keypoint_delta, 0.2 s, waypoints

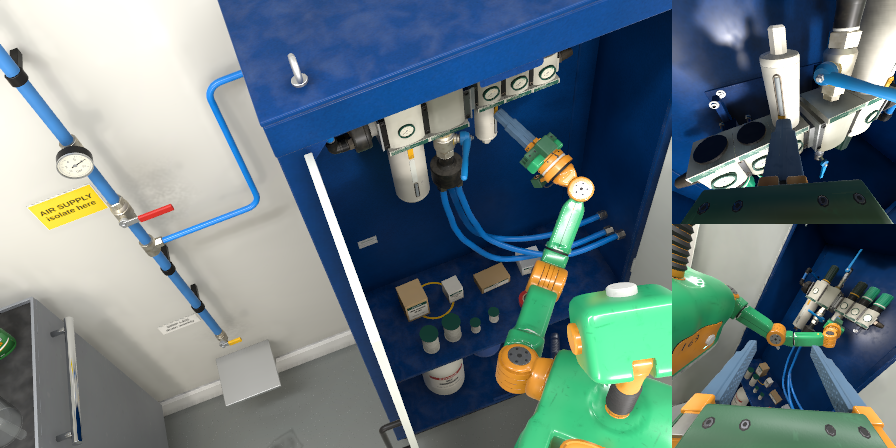R 418 1198 574, -89 6 46, 40 -41 82, 80. L 131 1121 1027, -61 -35 71, -76 0 -65, 0. Camera 1874, -17 80 57, 98 20 0

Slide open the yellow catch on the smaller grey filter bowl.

R495499505500501500500502500 L499507499497504501497504501
